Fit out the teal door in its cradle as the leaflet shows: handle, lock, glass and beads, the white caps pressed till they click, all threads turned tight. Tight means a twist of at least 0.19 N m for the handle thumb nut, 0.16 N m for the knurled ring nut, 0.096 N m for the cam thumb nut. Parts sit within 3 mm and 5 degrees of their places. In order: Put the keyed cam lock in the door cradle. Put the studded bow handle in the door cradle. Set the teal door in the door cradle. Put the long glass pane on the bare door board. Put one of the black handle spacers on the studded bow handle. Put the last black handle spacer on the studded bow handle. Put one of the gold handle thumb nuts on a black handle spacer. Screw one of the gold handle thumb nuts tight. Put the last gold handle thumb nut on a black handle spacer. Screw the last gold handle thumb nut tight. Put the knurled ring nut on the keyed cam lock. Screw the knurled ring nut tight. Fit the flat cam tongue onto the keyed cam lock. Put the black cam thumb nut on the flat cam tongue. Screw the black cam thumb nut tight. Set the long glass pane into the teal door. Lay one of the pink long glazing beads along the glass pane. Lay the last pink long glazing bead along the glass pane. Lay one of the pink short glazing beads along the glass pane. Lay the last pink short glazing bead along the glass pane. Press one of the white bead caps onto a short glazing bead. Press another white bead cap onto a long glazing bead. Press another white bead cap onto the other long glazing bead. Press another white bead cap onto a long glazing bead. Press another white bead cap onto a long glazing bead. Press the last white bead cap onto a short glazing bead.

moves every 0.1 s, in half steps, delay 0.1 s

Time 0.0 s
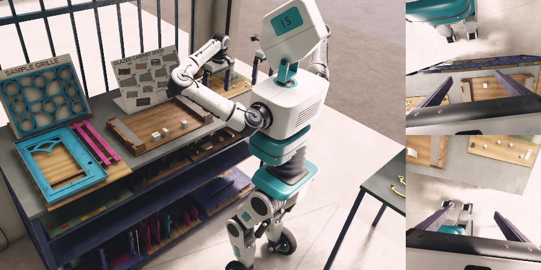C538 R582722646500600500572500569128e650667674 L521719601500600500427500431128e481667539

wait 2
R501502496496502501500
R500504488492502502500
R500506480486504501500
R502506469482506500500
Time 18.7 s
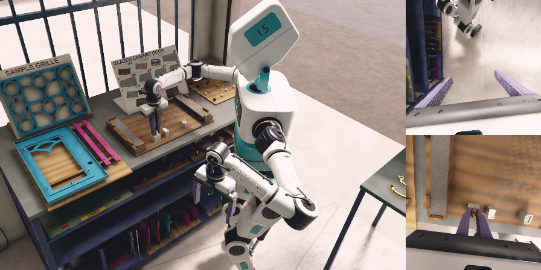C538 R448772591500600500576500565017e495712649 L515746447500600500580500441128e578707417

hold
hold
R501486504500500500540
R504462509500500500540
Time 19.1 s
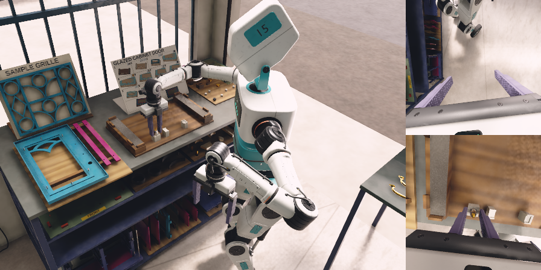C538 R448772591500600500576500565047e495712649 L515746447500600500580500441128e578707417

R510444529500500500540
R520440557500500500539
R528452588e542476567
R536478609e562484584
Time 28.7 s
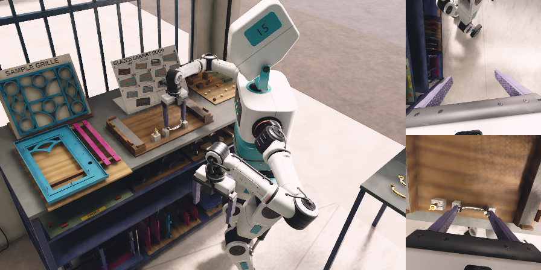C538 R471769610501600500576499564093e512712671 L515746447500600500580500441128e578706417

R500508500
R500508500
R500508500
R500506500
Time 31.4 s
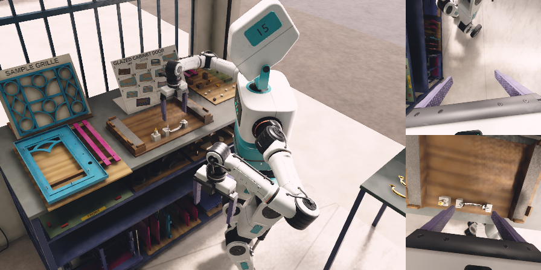C538 R470757609501600500576500565112e510708670 L516746447500600500581500441128e579706417

R500498498 L502500498 B501500534
R500500498 B500500543
R500500498 L502500500 B500500551
B500500558
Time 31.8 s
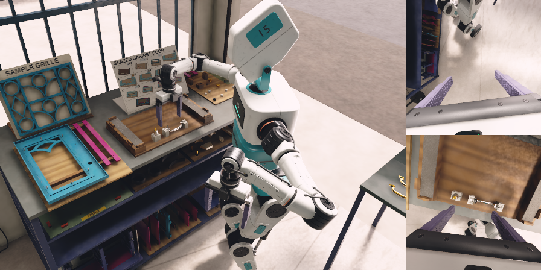C538 R464757597501600500568499573112e499708663 L529746440500600500587500451128e592706418

B500500565
B500500571
B500500575
L502500500 B500500577
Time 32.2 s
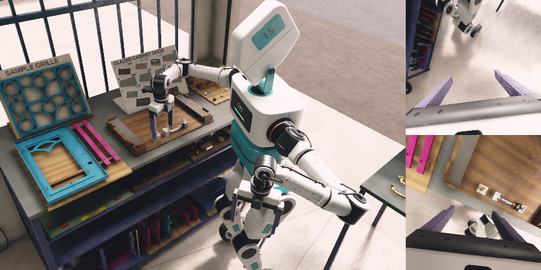C538 R458757573501600500552499586112e479708646 L553746433499600500595501470128e619706423

R500500498 B500500579
L500500500500498498500 B500500580
B500500579
B500500577
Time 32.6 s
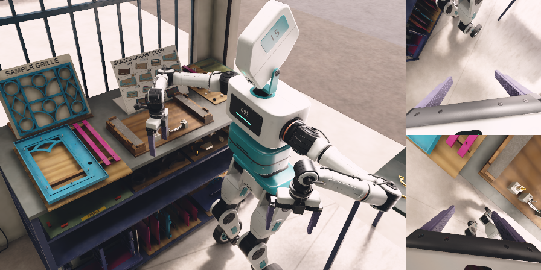C538 R457757543501600501530499596112e460708619 L583746431500600500600500494128e649706437

B500500574
B500500570
B500500564
R500500502 B500500557
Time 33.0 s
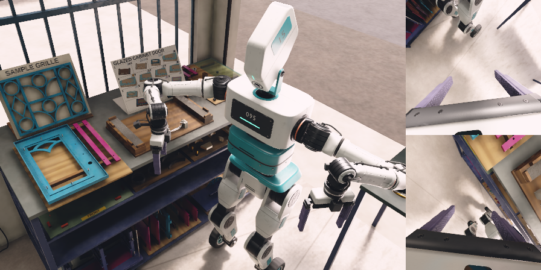C538 R463757517500600501508499600112e448708591 L610746435500600500599500516128e673706456

B500500549
B500500540
R498500500 L498500500500502500500 B500500531
B500500522
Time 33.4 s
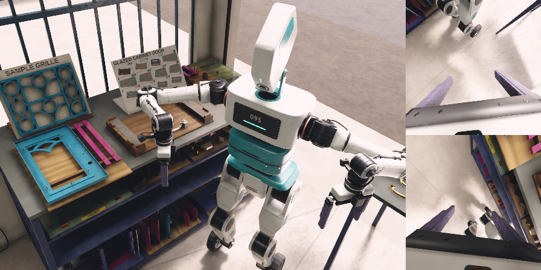C538 R469757502500600501494499600112e444708571 L626746441500600500595500530128e687706472

B500500513
R498500502 L498500498
hold
hold
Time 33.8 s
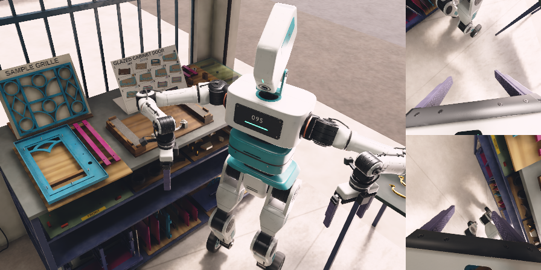C538 R470757498500600501491499600112e444708565 L629746442500600500595500532128e690706477

hold
hold
B502500499
B507500494
B514500486
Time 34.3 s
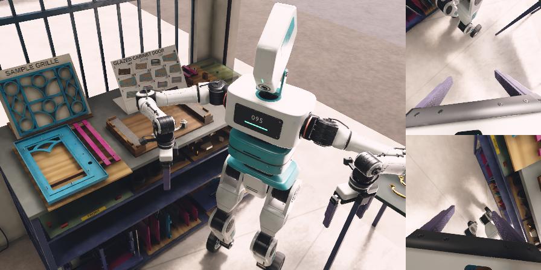C538 R470757498500600500491500600112e443708566 L629746442500600500595500532128e690706476

B523500479
B532499472
R498502500 B539498465
L496500499 B545498458
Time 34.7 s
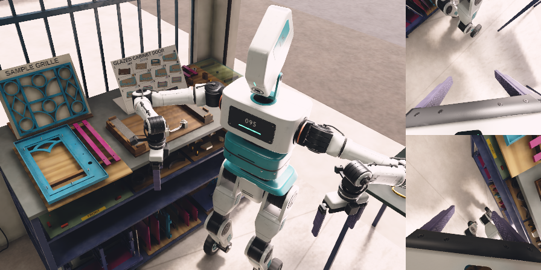C538 R460757497500600500498500600112e439708566 L614746429500600500597500525128e680706462

B551498453
B557498449
B562497444
L498500498 B565496441
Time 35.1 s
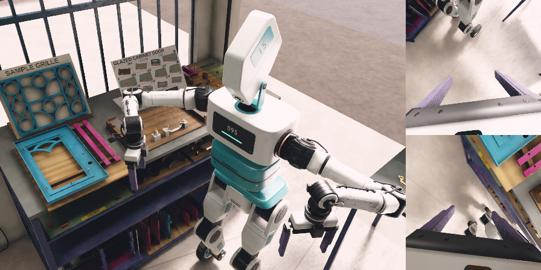C538 R439757497500600500513500599112e429708568 L581746406500600500599500511128e653706431

B567496438
R498500502 B569496437
B570496436
B570496436
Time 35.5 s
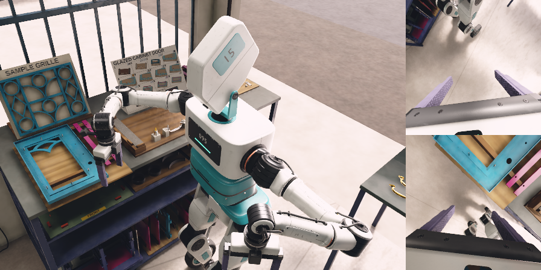C538 R411757501500600500531500595112e416708573 L534746385500600500600500492128e610706396

B568496437
B566496440
B563496443
R500500500 B559497446
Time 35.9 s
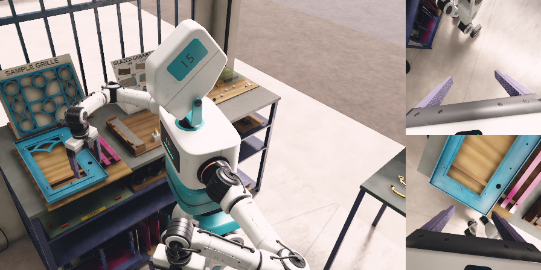C538 R386757510500600500549500587112e403708580 L484746373500600500596500473128e560706369

B554498451
B548498456
B541498462
B534499468
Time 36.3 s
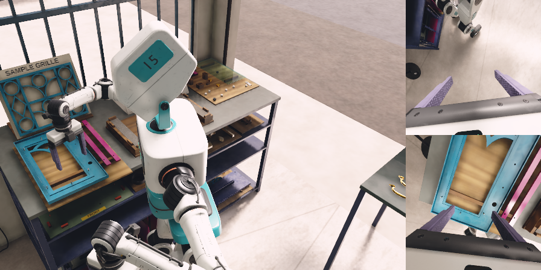C538 R367757520501600500561500579112e394708587 L445746370500600500591500459128e517706355

B527500476
R502498498 L504500499 B519500483
B511500490
hold
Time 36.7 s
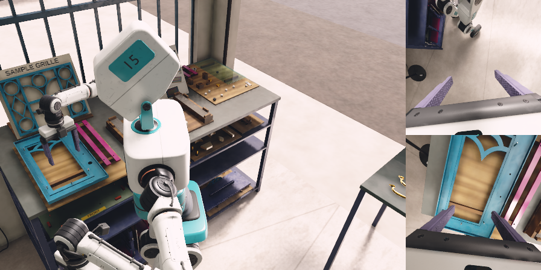C538 R359757525501600500566499575112e390708591 L427746371500600500588500453128e494706350

hold
hold
hold
hold
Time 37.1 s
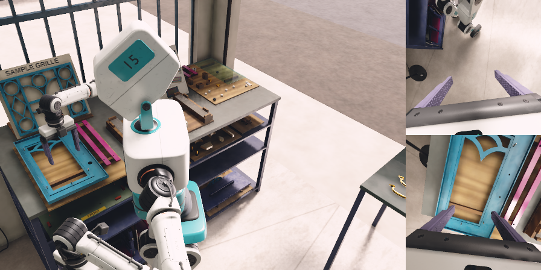C538 R359757525500600500566500575112e390708591 L427746371500600500588500453128e493706350

R484500520500488500460 L486506521500502500460
R467502541500474500460 L470512545500504500460
R449504561500462500460 L453516569500506500460
R436504576500452500500 L444518585500508500460
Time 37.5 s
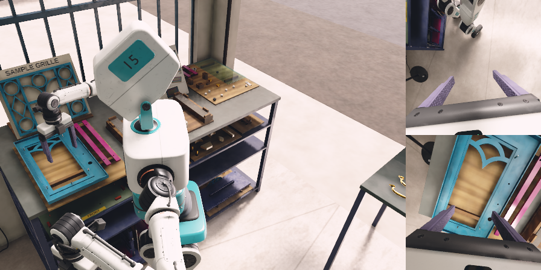C538 R354757531501600500556499583112e391708593 L422747377500600500587500451107e489704348

R427502586500446500460 L440518598500510500460
R422502591500442502460 L442518606502512500460
R421502593500442502460 L443514611502510502468e371452518
R421502593500442502471 L447510615502510502500
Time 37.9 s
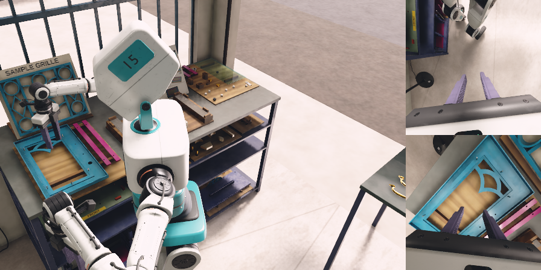C538 R338758550501600500518500598046e394708596 L409751399501600499583499445031e465694347

R421504593500440502500 L452504618502510502500
R421504593500440502500 L456502619502510502500
R422506591500440502500 L458502618502510502500e383468568
R425512586503442504500 L462504616502510502500e393472578
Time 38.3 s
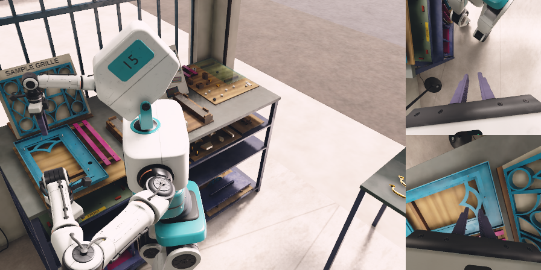C538 R321759571502600499474502596028e392706594 L399753424501600499579499439028e436686356

R439530571503446504500 L464506617502510502500e401478587
R452548555503454504500 L465506621502510502500
R468550535503468504500 L467510623502510502500
R483542516502484502500 L469512622502510502500
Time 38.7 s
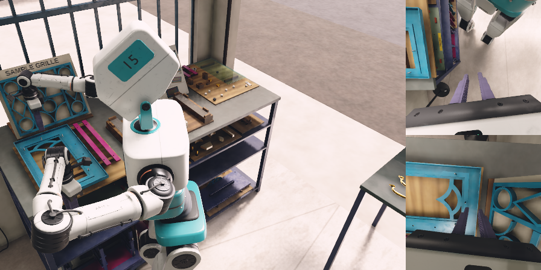C538 R310767585501600499440501580028e384705584 L392754450501600499574499433028e414680375

R493524504502494502500 L471512622502510502500
L471514622502510502500
L471518622502510502500e460508618
R498500500 L471522620502510502500
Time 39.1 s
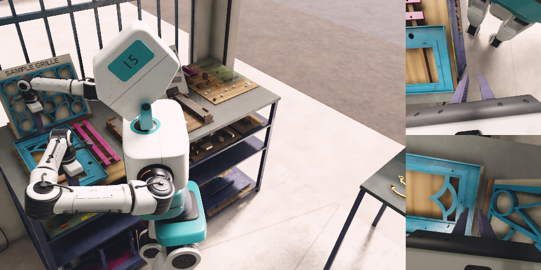C538 R308771586500600500437500577028e383707581 L386757476501600499569499428028e399682400

L475538601502510502500
L481554577502508502500
L487554546502506502500
L492542522
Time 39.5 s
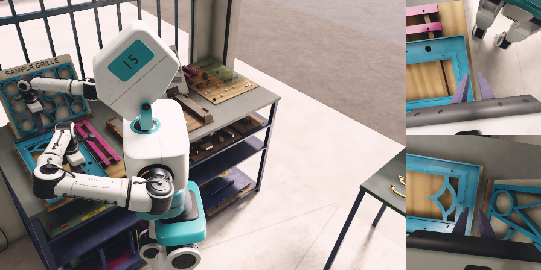C538 R308771586500600500437500577028e383707581 L381767496501600499564498423028e394687422

L495524507
hold
hold
L500500500
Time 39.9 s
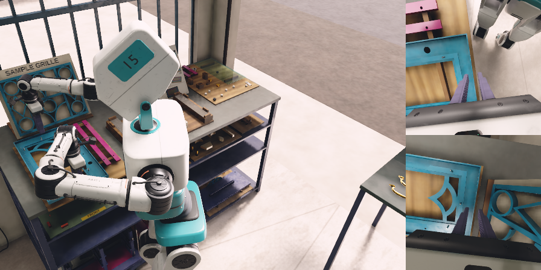C538 R308771586500600500437500577028e383707581 L381771497501600500563499423028e394691425

hold
hold
R503512504 L500512500
R503524505 L500524502500502502500
R503528505 L498524502
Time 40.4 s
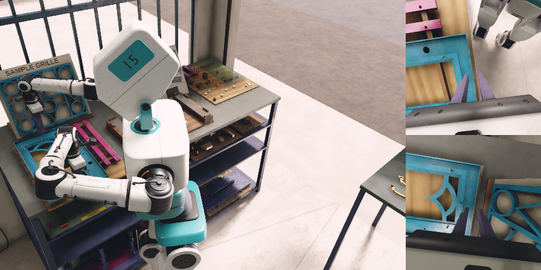C538 R308773586500600500437500577028e383707581 L381773497500600500563500423028e394692425

R502522502 L500518500
R500512500 L500512500
R500504500
L500500500
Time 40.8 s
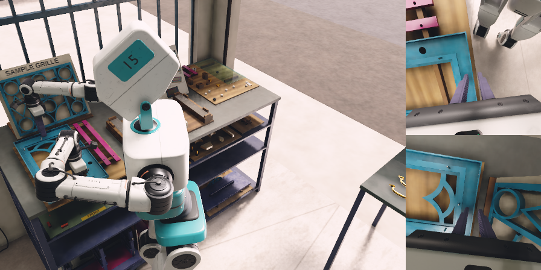C538 R309776587500600500437500578028e383709582 L381777498500600500563500422028e393694425

R500500500498500500472 L500498500500500500472
hold
L500500500
hold
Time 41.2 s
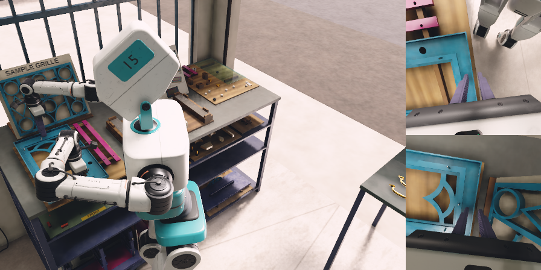C538 R309776587500600499437501578028e383709582 L381776498500600500563500422028e393694425

hold
hold
hold
hold
R500486502 L500486500e502484500
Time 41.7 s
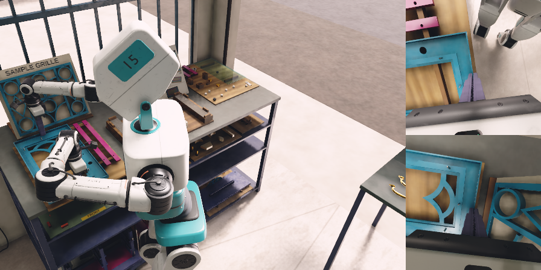C538 R309776587500600499437501578003e384709582 L381776498500600500563500422003e393694425

R500472500 L500472500
R500460500 L502462498
R502458498 L505460495
R505452495e506474511 L507454493
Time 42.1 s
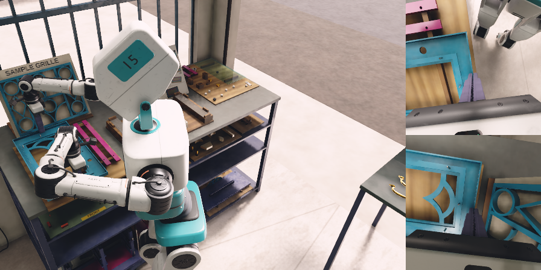C538 R309771586500600499437501578003e384708582 L381771498500600500563500422003e394691425

R511446492 L510448488
R526442487500504502500 L511442473500504500500
R540444486500508500500 L511446461500510500500
R552462485500514500500 L506462450500516500500
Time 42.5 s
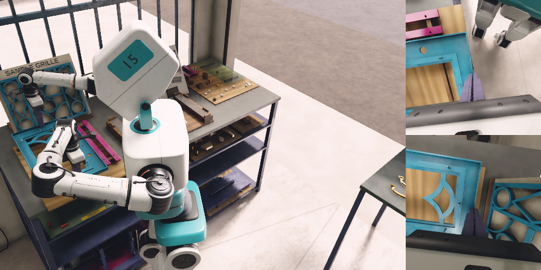C538 R313760584500600500439500579003e386703587 L382760494500600500561500421003e395685421

R565484487500518500500 L500484441500520500500
R575496485500522500500 L498496437498522500500
R578498484500522500500 L498498437498522500500
R578498482500522498500 L496496440500522500500e514500446
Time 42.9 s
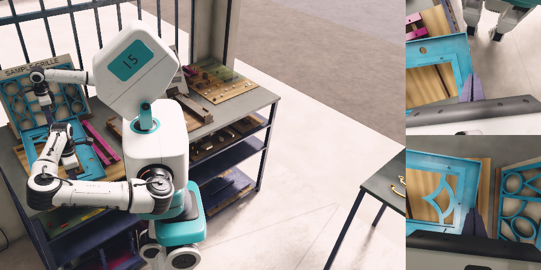C538 R327757581499600500451499587003e397704599 L382757481499600500549500413003e396683409

R576496481500520498500 L494496442500522498500e516498448
R567496480500518498500 L494498450498520500500
R560496482500516500500 L495498456498516500500
R552498485500514500500 L495498464498514500500
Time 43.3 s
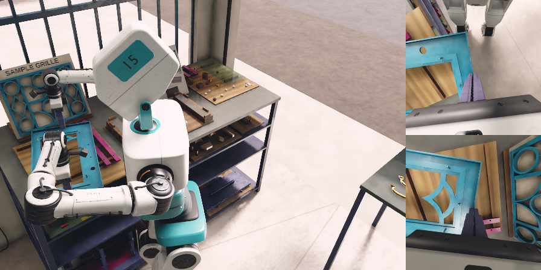C538 R342757577500600500465500594003e408705608 L381757469500600500534500406003e400684398

R542494487500512498500 L496496472498512500500
R533494491500508498500 L498496478500508500500
R523496493500506498500 L499498484500506500500
R514498497 L498498490
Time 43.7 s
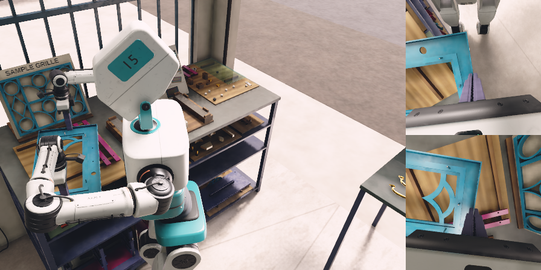C538 R350757574500600500473500596003e414704611 L380757464500600500526500404003e402685392

R504498499500500500500
L500498498498500500500
R500496502
hold
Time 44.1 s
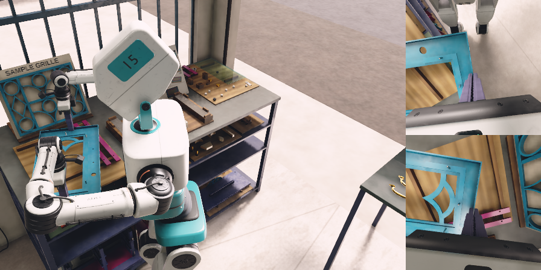C538 R351757574500600500474500597003e414704612 L380757463500600500525500403003e402685391

B499500496
B499500488
L502496500 B500500479
B501500470
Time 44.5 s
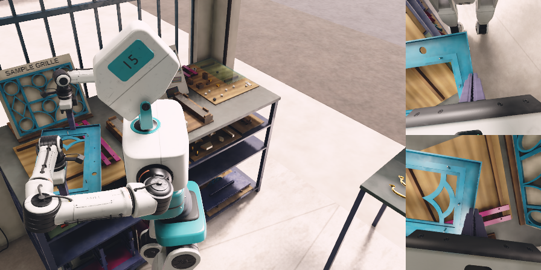C538 R354757576500600500477500597003e417704613 L380757465500600500523500403003e401685392

R501496504 B500500462
R503496504 B500500454
L502496502 B500500447
B500500441
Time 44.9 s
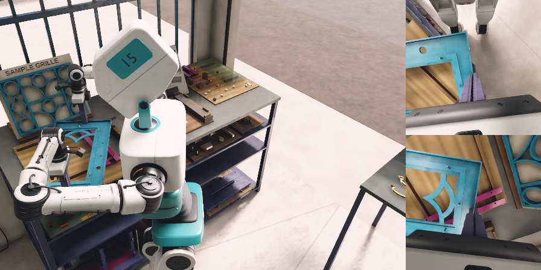C538 R366757591500600500489500599003e431704618 L378757477500600500511500401003e391685401

R500498502500500500500 L500498500 B500500435
R502496502 B500500430
R502496502 B500500426
B500500423
